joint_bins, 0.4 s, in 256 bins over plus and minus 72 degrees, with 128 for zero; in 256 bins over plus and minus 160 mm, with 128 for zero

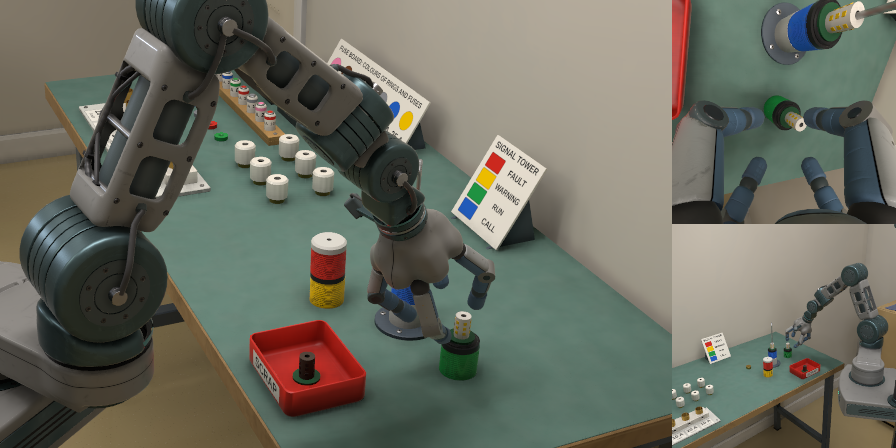R joints 95 -66 19 122 -4 11 39, 450 -370 118, 45 -18 -88, 32 -89 34, 66, tips 0 -42 158, 42 0 158, 0 42 158, -42 0 157. Torso joints 596. Base. Camera -675 -787 852, 79 40 -47, 47 -88 5

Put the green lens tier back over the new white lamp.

124 131 142 118 129 124 129 105 128 128 128 128 128 128 128 128 128 128 128 128 128 128 128 128
